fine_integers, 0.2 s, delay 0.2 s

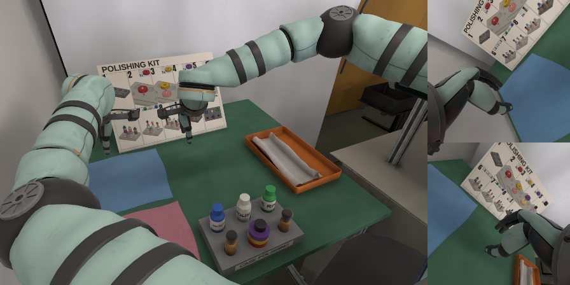R 619 -13 159, 0 0 -100, 91 -41 0, 40, tips 12 13 104, 18 65 106, 3 66 105. L 715 173 160, 3 10 -99, -95 30 0, 40, tips 13 -13 104, 18 -66 105, 3 -66 105. Base. Camera 143 300 532, 62 -53 -58, -65 -76 0
61861,-1302,15927,26351,17083,-39,3976,1250,1311,10441,1769,6538,10558,336,6555,10531,71465,17270,15964,-18149,24648,942,4013,1251,-1305,10440,1775,-6571,10506,347,-6584,10533,0,0,0

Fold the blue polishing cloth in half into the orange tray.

61788,-1336,15988,26355,17091,-9,4008,1263,1284,10441,1767,6557,10559,338,6561,10527,71389,17233,16032,-18141,24635,963,4045,1264,-1278,10440,1773,-6591,10508,349,-6591,10529,-65,-171,1169
